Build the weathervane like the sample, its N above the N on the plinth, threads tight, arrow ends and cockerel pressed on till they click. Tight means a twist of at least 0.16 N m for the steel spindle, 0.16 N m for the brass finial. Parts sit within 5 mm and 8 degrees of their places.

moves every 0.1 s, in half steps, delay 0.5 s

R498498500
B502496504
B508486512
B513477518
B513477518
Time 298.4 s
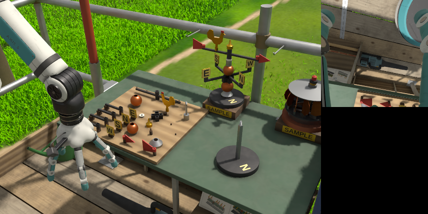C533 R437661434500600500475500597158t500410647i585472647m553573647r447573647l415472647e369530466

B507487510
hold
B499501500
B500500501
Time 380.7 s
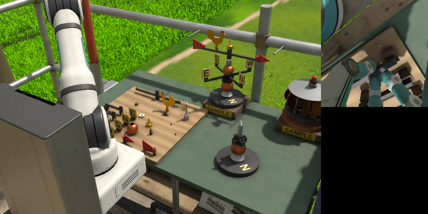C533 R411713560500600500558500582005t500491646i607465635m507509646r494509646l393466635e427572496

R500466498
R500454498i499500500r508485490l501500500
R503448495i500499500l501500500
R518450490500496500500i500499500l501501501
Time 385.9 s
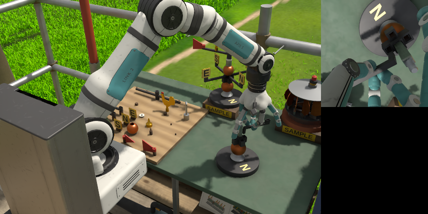C533 R573685502500600500467500594005t500490647i589471645m507509646r494508646l411471645e496566461

R498502500496498493500
R498504498497498495500
R498506498497498496500
R500510498
R498510498
R498510498
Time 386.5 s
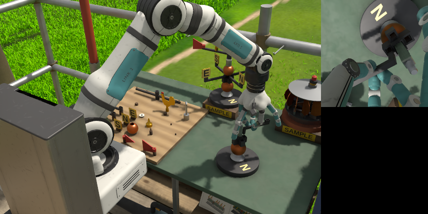C533 R573685502503600498466503594005t500490647i589471645m507509646r494508646l411471645e495566461

R498510498
R500510498m495490494r508483488
R500510498
R500510498
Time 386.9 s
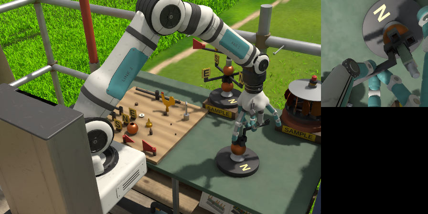C533 R573687502505600497465505594005t500490647i589471645m507509646r494508646l411471645e495566462

R498510498
R498508498
R498508498
R500508498
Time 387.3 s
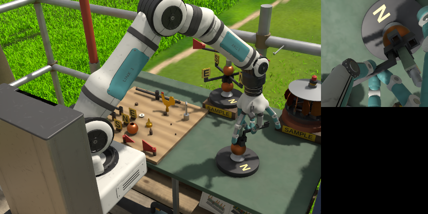C533 R573689502505600497465505594005t500490647i589471645m507509646r494508646l411471645e496567462

hold
hold
hold
Rt500508495m498495497r504491494
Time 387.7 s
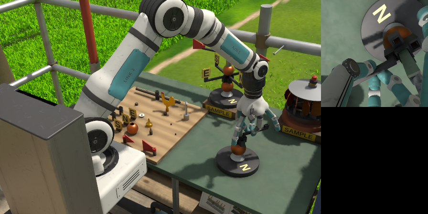C533 R573692502505600497465505594005t500490647i589471645m507509646r494509646l411471645e497568463

Rt500501500m500499500r500499500
Rt500499500m500501500r500501500
Rm500501500r500501500
Rt500500499m501501499r500500499
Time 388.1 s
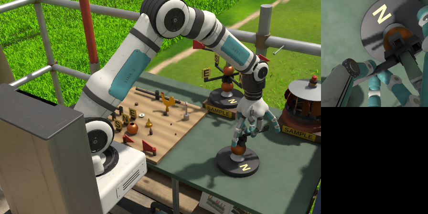C533 R573693502505600497465505594005t500490647i589471645m507509646r494508646l411471645e497568463

Rt500500499r499500499
Rt500495499i502500499m503503499r497503499l498500499
Rt500491499i512496494m504505500r495506500l488496494
Rt500493500i513496492l484495491
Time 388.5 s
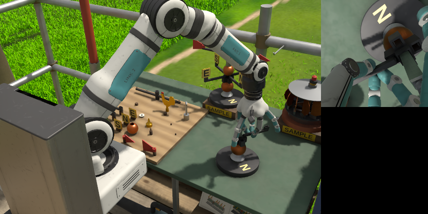C533 R573692502505600497465505594008t500488648i589471645m507510647r493510647l411471645e497568463

Rt500497500i515495490m501503501r498503501l485495490
Ri512496491m500501501l490497492
Ri509497493l491497493
Ri507498495
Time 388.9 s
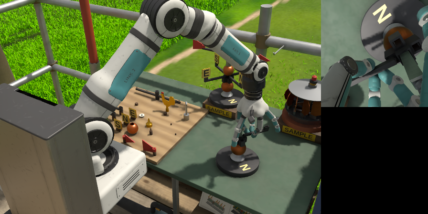C533 R573692502505600497465505594013t500485647i590471645m509512646r492511646l410471644e497568463

Rl496499496
Ri502499498
R498490498
R496474499i502499498
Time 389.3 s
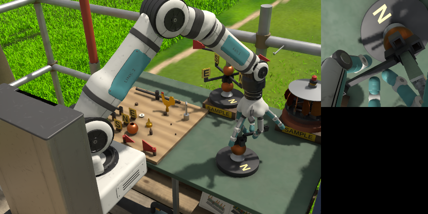C533 R573692502505600497465505594023t500480647i606466635m511516647r489516647l394466635e497568463

R496452501
R494434501
R494432501i501500499
R492446502500498500500
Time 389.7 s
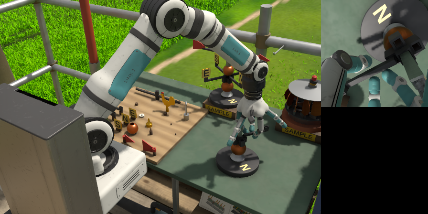C533 R573692502505600497465505594023t500480647i611464631m511516647r489516647l388464630e497568463

R480462510500490500500
R456474525500480502500
R429484543498470502500
R408494558498460502500
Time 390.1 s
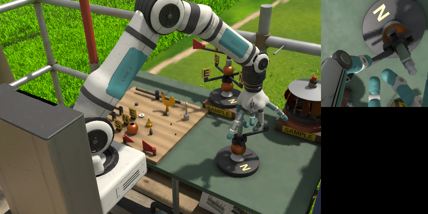C533 R572681502506600497465505594023t500480647i613463629m511516647r489516647l388464629e492563460

R397502564498456502500
R393506565498454502500
R393510567498452502500
R395512566499452504500
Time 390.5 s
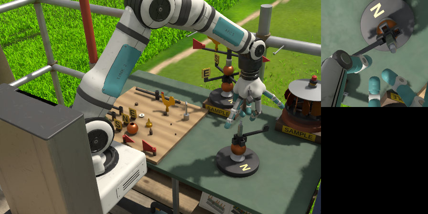C533 R565674506505600497455505589023t500480647i613463629m511516647r489516647l388464629e485559460

R395512565501452504500
R395514565501454504500
R395516565501454504500
R395518565499454504500
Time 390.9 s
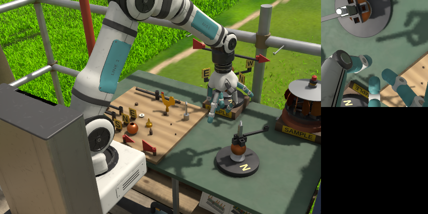C533 R546674519505600497431505572023t500480647i613463629m511516647r489516647l388464629e478556463

R395518565500454502500
R397518566500452502500
R397520564501452504500
R397522564501454504500
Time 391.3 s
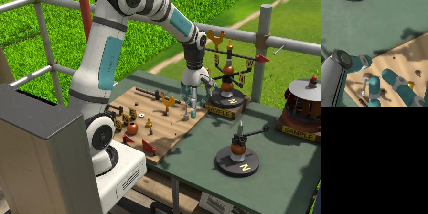C533 R520677535504600498408504539023t500481647i613463629m511516647r489516647l388464629e468555469

R397522564500454502500
R397522564500454502500
R399524564501454504500
R399526564503454504500
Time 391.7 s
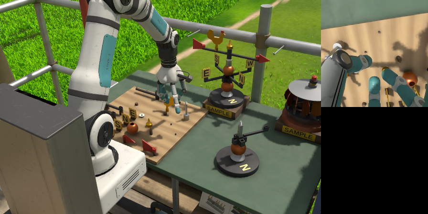C533 R500681548503600498400504509023t500481647i613463629m511516647r489516647l388464629e463556474

R399528564503454504500
R399528564501454504500
R402530561500456502500
R408532558502458502500
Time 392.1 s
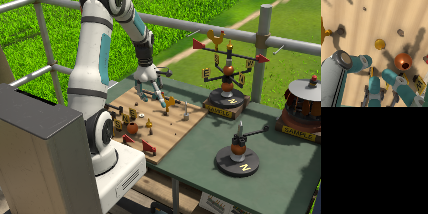C533 R477686562503600498404502473023t500481647i613463629m511516647r489516647l388464629e456560484

R418532549502464502500
R435532540502472502500
R456528525502480502500
R476524513502488502500
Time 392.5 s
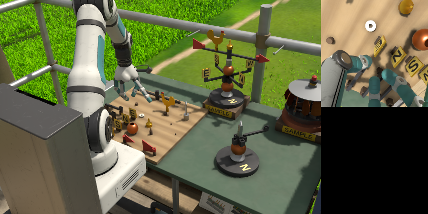C533 R451693579501600499421500438023t500481647i613463629m511516647r489516647l388464629e445571497

R491514504
R498506500
hold
hold
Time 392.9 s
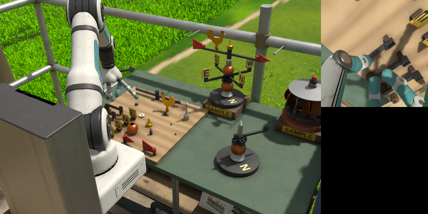C533 R436700588501600499438500422023t500481647i613463629m511516647r489516647l388464629e440578503

hold
hold
hold
R503496495
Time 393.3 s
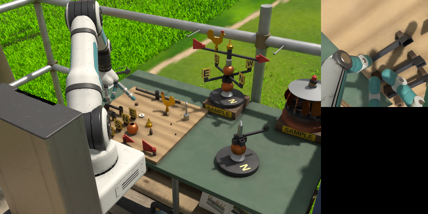C533 R432704590500600500442500418023t500481647i613463629m511516647r489516647l388464629e438582506

hold
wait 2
R500512498
R500526498
R500534498
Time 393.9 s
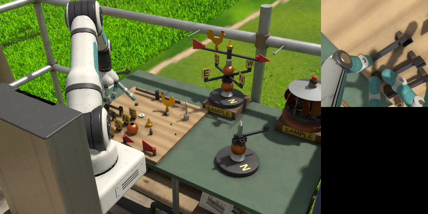C533 R433703590500600500442500419023t500481647i613463629m511516647r489516647l388464629e438581506

R501534496
R501528496
R501520496
hold
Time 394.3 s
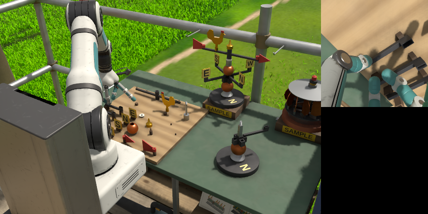C533 R433706590500600500442500419023t500481647i613463629m511516647r489516647l388464629e438583507

R500500498
hold
hold
Rt500502500m499498500r501498500
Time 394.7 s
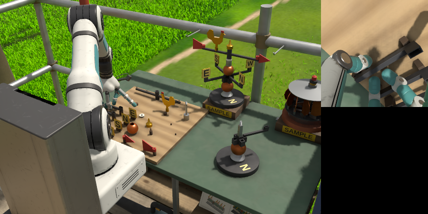C533 R433713590500600500442500419023t500481647i613463629m511516647r489516647l388464629e438586509

Rt500505500m497495500r503496500
Rt500505500r503496500
Rt500506500m496495500r503496500
Rt500505500m496495500r503495500
Rt500505500m496495500r503495500
Rt500502499m497496499r504495499
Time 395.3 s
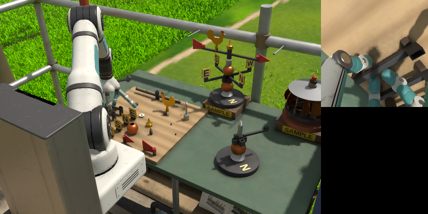C533 R433713590500600500442500419021t500482647i613463629m511515647r489515647l388464629e438587509

Rt500504497m497496497r503497497
Rt500511493i496501503m494492493r506493494l501500502
Rt500517490i494502505m491488491r508489491l503501503
Rt500517489i494502505m490488490r509488491l506502505
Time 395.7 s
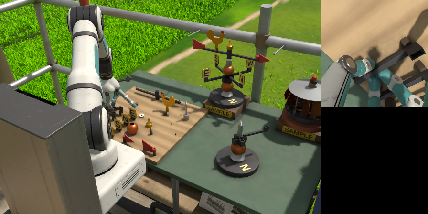C533 R433713590500600500442500419009t500488647i613463629m507510648r492510647l388464629e438587509

Rt500516490i494502505l506502505
Ri494502505l506502505
Ri494502504m491487491l506502505
Ri494502504l506502504
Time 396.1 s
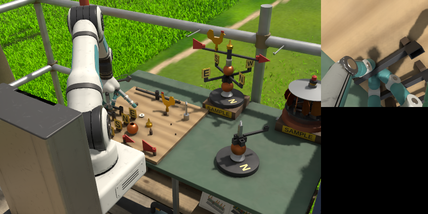C533 R433713590500600500442500419006t500489646i611464631m506508647r493509647l388464629e438587509

R502496498i494502504l506502504
R502480498i493502504l507502504
R500464498i493502504l507502504
R499450496i493502504l507502504
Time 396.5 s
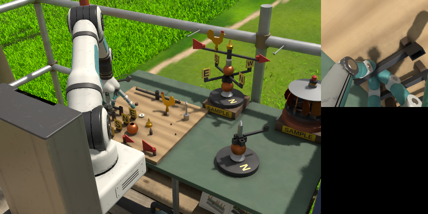C533 R433713590500600500442500419005t500490646i604466637m506508647r493508646l395466635e438587509

R503446493500502500500i494502503l506502503
R519446482500510500500l505502503
R540450465498520500500
R562452446500532500500
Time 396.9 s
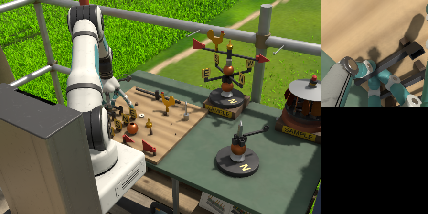C533 R433710590500600500442500419005t500490646i596469642m506508647r494509646l402468640e438584508

R578450431500542500500
R588450423500548500500
R592454420498550500500
R594460419498550500500
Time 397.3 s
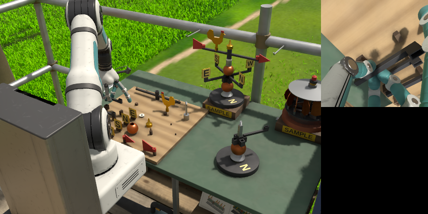C533 R434701589500600500439501420005t500490646i590471645m506508647r494508646l409470644e439579504

R594462419500550500500
R593462417500550498500
R593462417498550498500
R596464419498552500500
